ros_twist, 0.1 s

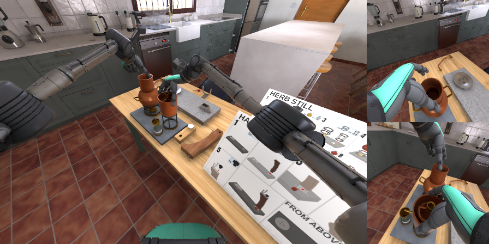R 639 83 948, -27 35 -90, 74 67 4, 88, tips 15 -7 124, 21 95 126, 4 98 126, -13 95 123, -28 93 108. L 769 206 1021, 32 -35 -88, -74 -68 0, 94, tips 15 8 124, 24 -102 125, 6 -101 125, -10 -40 67, -22 -39 60. Base. Head 0 38. Camera 143 0 1291, 70 0 -71, 0 -100 0

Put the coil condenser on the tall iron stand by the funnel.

right_twist: {linear: {x: -0.005, y: -0.001, z: -0.012}, angular: {x: 0.00, y: 0.00, z: 0.00}}
right_gripper: {position: 0.073}
right_thumb: {thumb_x: -0.013, thumb_y: -0.049, thumb_z: 0.005}
right_index: {index_x: 0.004, index_y: 0.020, index_z: -0.001}
right_middle: {middle_x: -0.003, middle_y: 0.024, middle_z: 0.000}
right_ring: {ring_x: 0.000, ring_y: 0.000, ring_z: 0.000}
right_little: {little_x: 0.000, little_y: 0.000, little_z: 0.000}
left_twist: {linear: {x: 0.000, y: 0.000, z: 0.000}, angular: {x: 0.00, y: 0.00, z: 0.00}}
left_gripper: {position: 0.094}
left_thumb: {thumb_x: 0.000, thumb_y: 0.000, thumb_z: 0.000}
left_index: {index_x: 0.000, index_y: 0.000, index_z: 0.000}
left_middle: {middle_x: 0.000, middle_y: 0.000, middle_z: 0.000}
left_ring: {ring_x: 0.000, ring_y: 0.000, ring_z: 0.000}
left_little: {little_x: 0.000, little_y: 0.000, little_z: 0.000}
cmd_vel: {linear: {x: 0.000, y: 0.000}, angular: {z: 0.00}}
head: {pan: 0.00, tilt: 0.00}
